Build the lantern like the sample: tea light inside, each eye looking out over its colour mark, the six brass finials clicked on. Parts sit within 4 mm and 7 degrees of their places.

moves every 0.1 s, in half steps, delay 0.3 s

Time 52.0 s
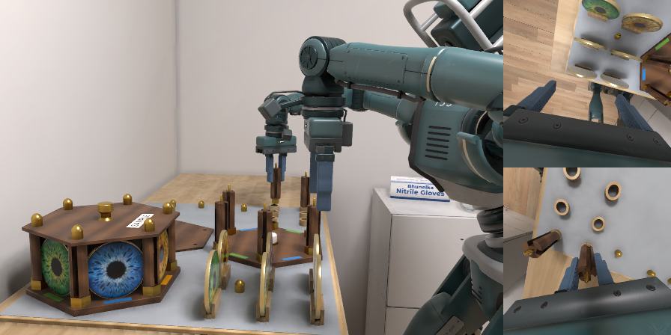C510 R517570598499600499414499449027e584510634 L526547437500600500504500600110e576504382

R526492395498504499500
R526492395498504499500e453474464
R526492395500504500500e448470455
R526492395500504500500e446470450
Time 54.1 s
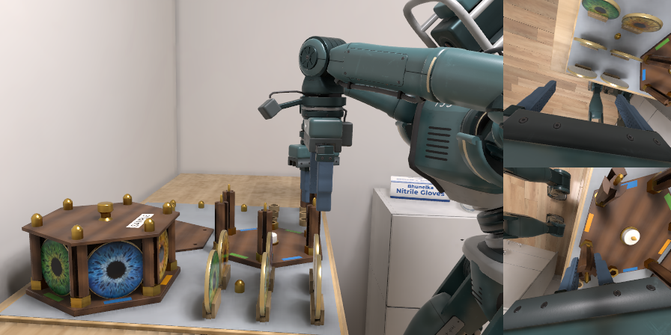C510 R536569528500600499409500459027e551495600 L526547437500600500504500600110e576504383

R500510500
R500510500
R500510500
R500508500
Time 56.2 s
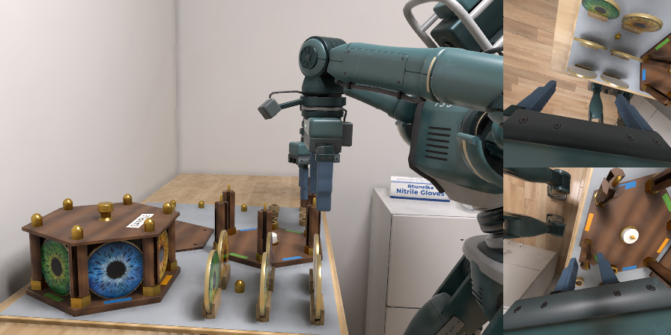C510 R536565528500600499409500459036e552494600 L526547437500600500504500600110e576504383

R507502610500528500500
R507506614500528500500e577526584
R508506613501528498500e580530574
R506506612501528498500e584536569
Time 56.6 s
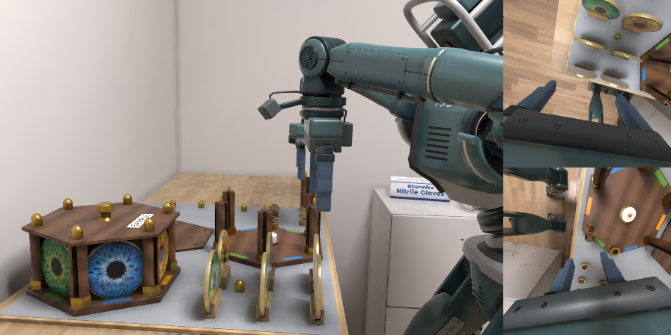C510 R536557541500600500405499470048e561492612 L526547437500600500504500600110e576504383

R508508613503528499500
R507506614502530501500
R506506612502530501500
R505506609502528501500
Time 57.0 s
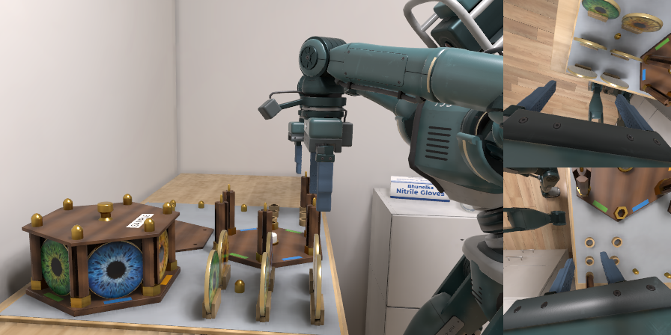C510 R537558568500600499400500493048e583501632 L526547437500600500504500600110e576504382

R506506594503524499500
R505504569501518498500
R501502540
R498500517502504501500
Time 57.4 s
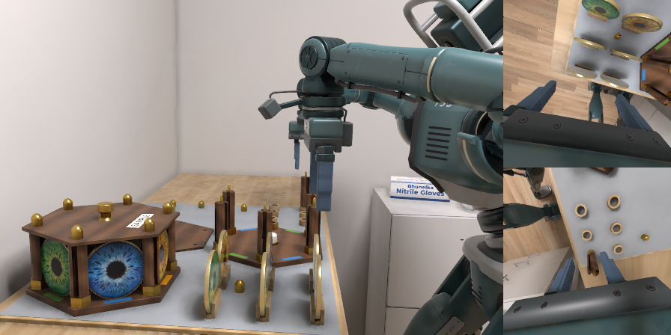C510 R539560591499600499401499514048e599512640 L526547437500600500504500600110e576504382

hold
hold
hold
hold
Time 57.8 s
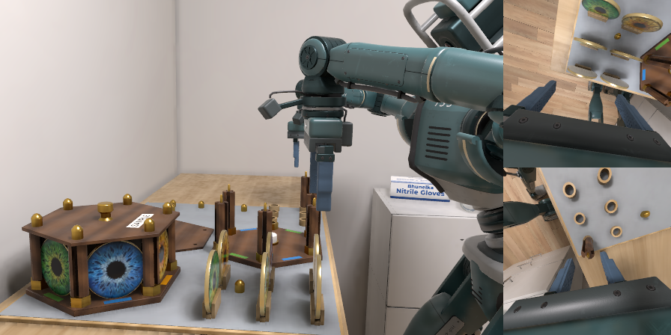C510 R539560599499600499402500520048e602514640 L526547437500600500504500600110e576504382

hold
R498500499
hold
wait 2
R500512500500498500500
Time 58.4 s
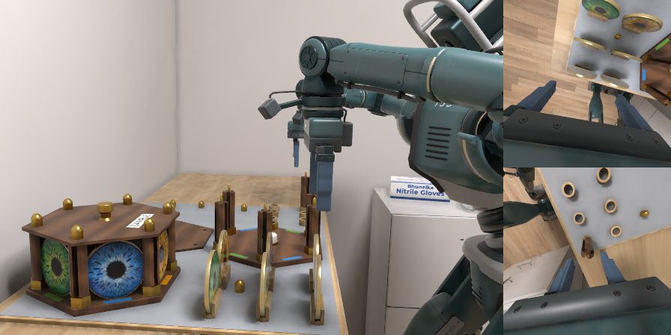C510 R539560599499600500402499521048e602514640 L526547437500600500504500600110e576504383

R500526500500496500500
R502540501498494499500
R502546501500494500500
R500548500
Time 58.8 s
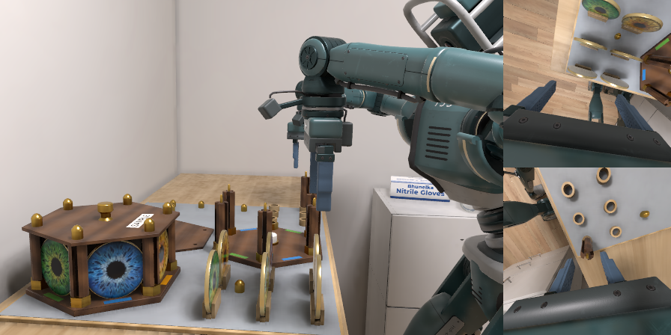C510 R539563599499600500402499519048e602514640 L526547437500600500504500600110e576504383

R500544500
R500538500
R500532500
R500516500
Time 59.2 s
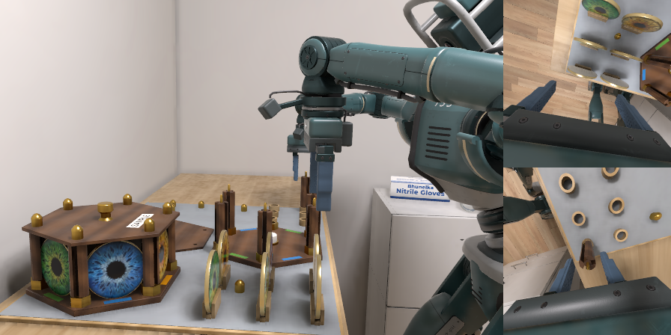C510 R539571599499600500401499517048e602516641 L526547437500600500504500600110e576504383

R500506500
hold
R500500500498500499460
R500500500498500499460
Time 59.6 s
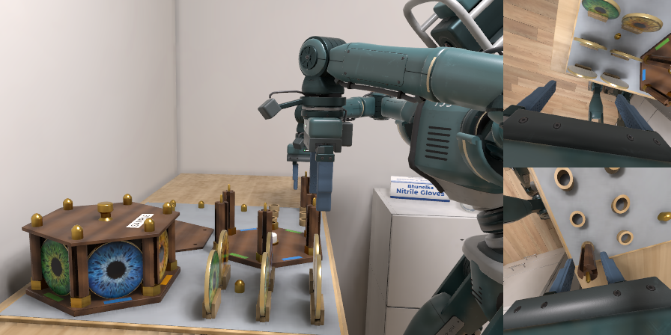C510 R539577599499600500401499517048e602517641 L526547437500600500504500600110e576504383

R500500500500500500460
R500500500500500500466
hold
hold
hold
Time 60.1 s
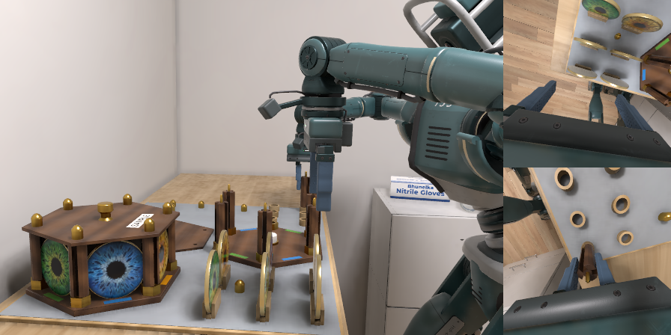C510 R539577599499600499401500517028e602517641 L526547437500600500504500600110e576504383

hold
R500482500e501490498
R497466496
R490456480502494501500
R480460459500486500500
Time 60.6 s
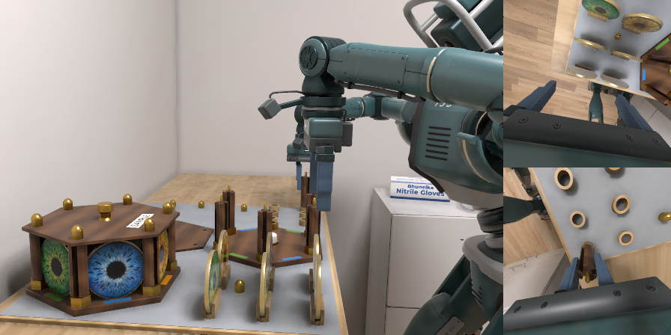C510 R539577599500600499401500517027e602517641 L526547437500600500504500600110e576504383

R467470435500478500500
R458484417500474500500
R454490407500472500500
R454490407500470500500e411456450
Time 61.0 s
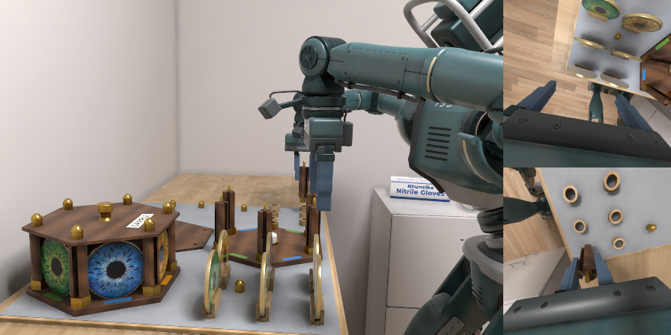C510 R535567591499600499400500508027e594510638 L526547437500600500504500600110e576504383

R454490407500470500500e414460443
R452492406500470500500e416468435
R452492406498470499500e423478434
R455490409497470501500
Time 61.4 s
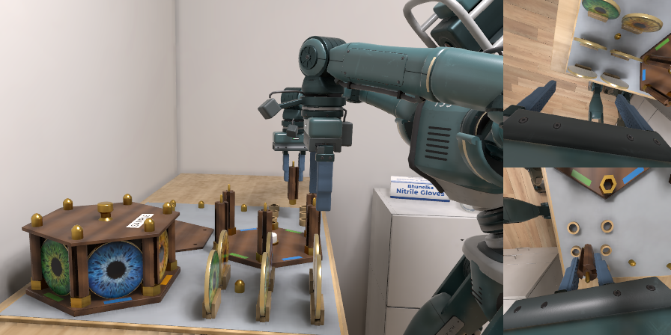C510 R525565571500600500401500486027e574501627 L526546437500600500504500600110e576504383

R457494415499472502500
R463502425499476502500
R475516450500484500500
R490528480
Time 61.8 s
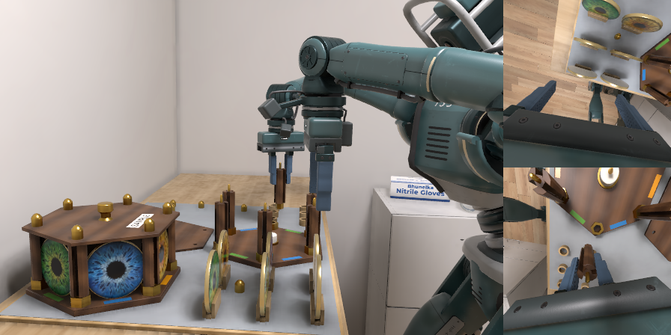C510 R517564553500600500406500467027e562498616 L526547437500600500504500600110e576504383

R497522496
hold
hold
hold
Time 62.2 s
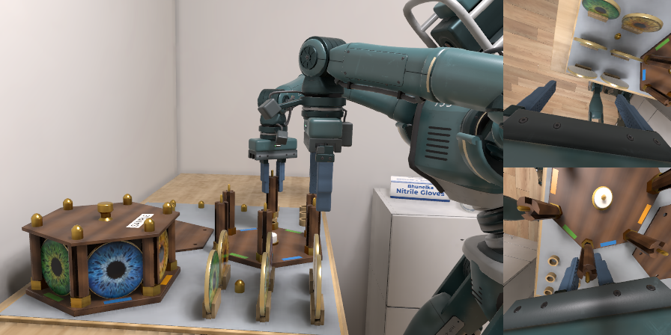C510 R512568544500600500409500458027e553499606 L526547437500600500504500600110e576504383

hold
hold
R501498503
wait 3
R500502500
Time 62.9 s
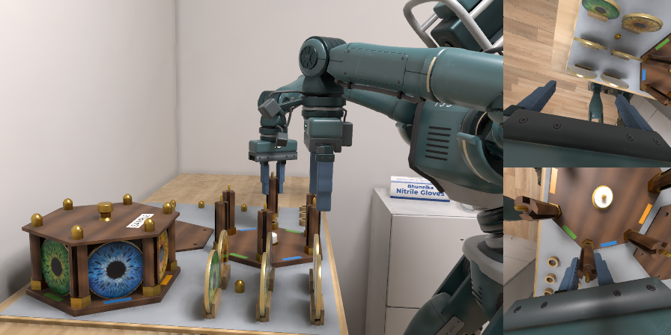C510 R512568544500600500409500458027e553499607 L526547437500600500504500600110e576504383

R498506499499500502500
R498510499
R500512500
R500510500
R500510500
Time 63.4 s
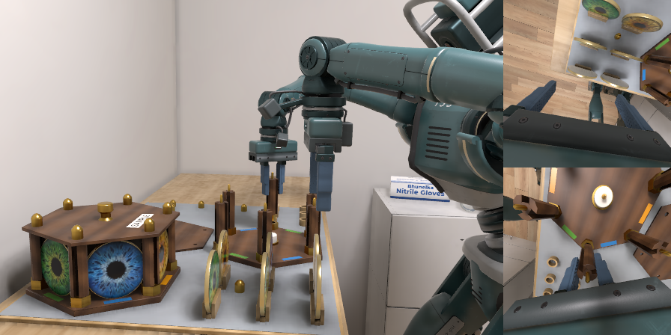C510 R512569544499600500409499458027e553500607 L526547437500600500504500600110e576504383

R500510500
R500510500
R500510500
R500510500
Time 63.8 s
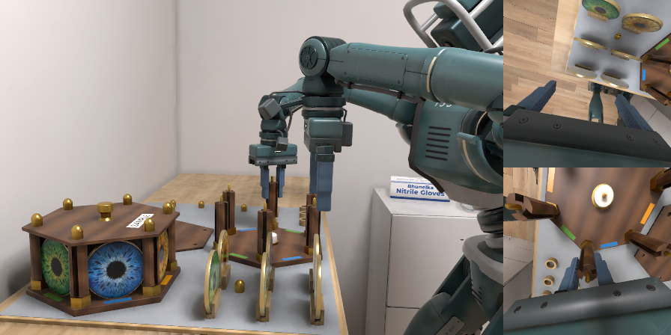C510 R512571544499600499409499458027e553500607 L526547437500600500504500600110e576504383

R500510500
R500510500
R500508500
hold
